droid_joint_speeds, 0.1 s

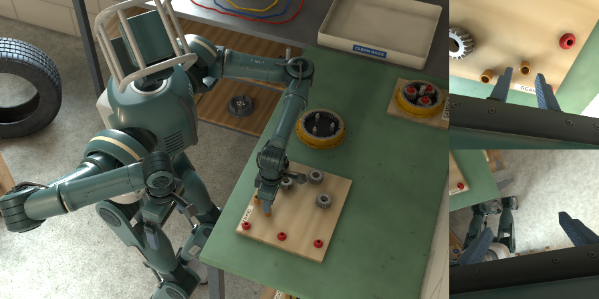R joints 18 118 16 126 -47 99 -141, 260 -325 335, 0 0 -100, 0 -100 0, 110. L joints 89 18 -99 104 -92 81 -89, 391 12 70, -1 0 -100, 9 -100 0, 38. Torso joints 408. Base. Camera 730 -944 1500, -29 58 -76, 90 43 -2

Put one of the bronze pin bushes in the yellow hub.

[0.00, 0.00, 0.00, 0.00, 0.00, 0.00, 0.00, 0.00, -0.10, -0.01, -0.08, -0.02, -0.12, -0.08, 0.02, 0.65, 0.000, 0.000, 0.000, 0.00]
